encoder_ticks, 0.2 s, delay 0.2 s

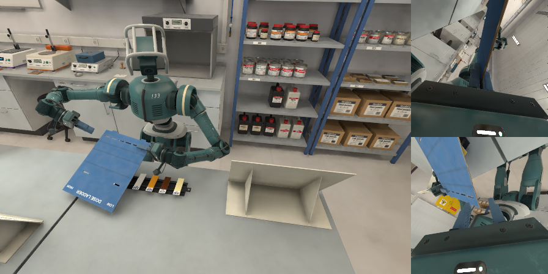R joints 81 79 -70 116 -39 80 59, 331 -210 190, -21 76 -62, -45 -64 -63, 40. L joints 24 42 -26 113 132 -66 -133, 362 66 158, -19 -98 2, 42 -6 91, 3. Torso joints 352. Base. Camera 1051 521 751, -81 -16 -57, -21 98 2
2973,2946,1247,3369,1608,2959,2719,40,2324,2521,1753,3330,3551,1302,540,3,352,0,0,2048

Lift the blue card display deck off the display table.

2857,2923,1228,3220,1706,2843,2493,40,2365,2553,1765,3398,3563,1341,621,0,352,0,0,2048
